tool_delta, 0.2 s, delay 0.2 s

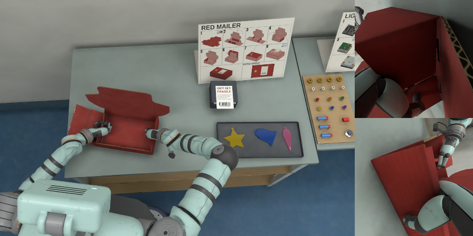R -93 1371 459, 8 88 46, -99 0 16, 13, tips 12 29 103, 17 55 104, 3 54 104. L -316 1350 507, 6 47 88, -100 -1 7, 0, tips 15 -30 91, 16 -41 91, 5 -38 52. Base. Camera 1395, 1 93 36, 100 -1 0

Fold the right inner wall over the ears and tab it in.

R499500499500500500487t506527488i500481493m501489495 L500500501500500500501t503477483i506521478m500500500 B500500500
